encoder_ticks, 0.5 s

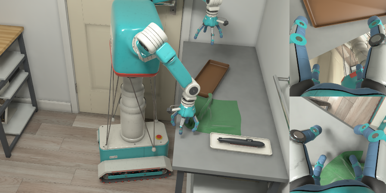R joints 25 133 -70 130 -81 39 130, 180 -567 38, -6 -9 -99, 50 86 -11, 80, tips 0 -47 123, 47 0 123, 0 47 123, -46 0 123. L joints 112 17 -69 75 -74 97 -7, 413 -69 235, 0 0 -100, 0 -100 0, 126, tips 0 73 123, 73 0 123, 0 -73 123, -73 0 123. Torso joints 333. Base. Camera -180 -1727 1114, 12 79 -60, 99 -13 2
2331,3567,1254,3530,1130,2491,3527,80,0,-47,123,47,0,123,0,47,123,-46,0,123,3326,2243,1258,2897,1204,3150,1966,126,0,73,123,73,0,123,0,-73,123,-73,0,123,333,0,0,2048

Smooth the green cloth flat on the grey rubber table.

2300,3528,1276,3562,1036,2482,3642,80,0,-46,123,47,0,124,0,46,123,-46,0,123,3326,2242,1258,2897,1204,3150,1966,126,0,73,123,73,0,123,0,-73,123,-73,0,123,333,0,0,2048
